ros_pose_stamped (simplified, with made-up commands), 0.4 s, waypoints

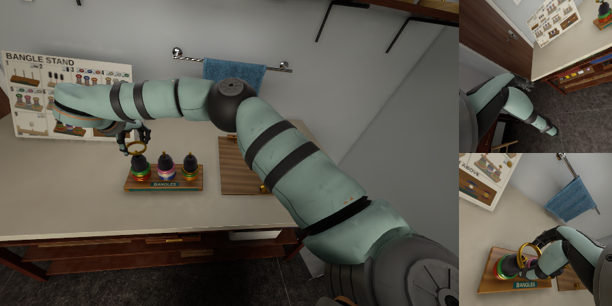R 652 -108 151, 0 0 -100, 51 -86 1, 52, tips 13 7 104, 18 70 105, 4 72 105. L 337 401 306, 0 0 -100, -100 0 0, 81, tips 13 10 103, 18 -89 104, 3 -90 105. Base. Head -37 31. Camera 188 -52 523, 55 -51 -66, -58 -80 14
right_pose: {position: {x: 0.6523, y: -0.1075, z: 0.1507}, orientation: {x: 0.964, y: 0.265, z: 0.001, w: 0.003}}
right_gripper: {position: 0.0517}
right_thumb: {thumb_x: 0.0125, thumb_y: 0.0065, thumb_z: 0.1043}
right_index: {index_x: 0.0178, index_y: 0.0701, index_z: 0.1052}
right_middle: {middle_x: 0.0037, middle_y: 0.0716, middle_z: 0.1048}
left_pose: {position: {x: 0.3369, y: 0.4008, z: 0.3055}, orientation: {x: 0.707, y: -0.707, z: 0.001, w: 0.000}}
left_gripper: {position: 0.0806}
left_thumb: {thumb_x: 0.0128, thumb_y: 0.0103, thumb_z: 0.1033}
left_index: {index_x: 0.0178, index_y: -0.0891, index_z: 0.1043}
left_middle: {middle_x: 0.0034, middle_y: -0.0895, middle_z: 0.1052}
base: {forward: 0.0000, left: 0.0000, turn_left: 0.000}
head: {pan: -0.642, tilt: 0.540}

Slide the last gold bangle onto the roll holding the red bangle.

right_pose: {position: {x: 0.6532, y: -0.1053, z: 0.1051}, orientation: {x: 0.964, y: 0.265, z: 0.001, w: 0.003}}
right_gripper: {position: 0.0364}
right_thumb: {thumb_x: 0.0136, thumb_y: 0.0244, thumb_z: 0.1024}
right_index: {index_x: 0.0171, index_y: 0.0555, index_z: 0.1034}
right_middle: {middle_x: 0.0039, middle_y: 0.0677, middle_z: 0.1049}
left_pose: {position: {x: 0.3370, y: 0.4009, z: 0.3054}, orientation: {x: 0.707, y: -0.707, z: 0.001, w: 0.000}}
base: {forward: -0.0001, left: 0.0000, turn_left: 0.000}
head: {pan: -0.640, tilt: 0.541}
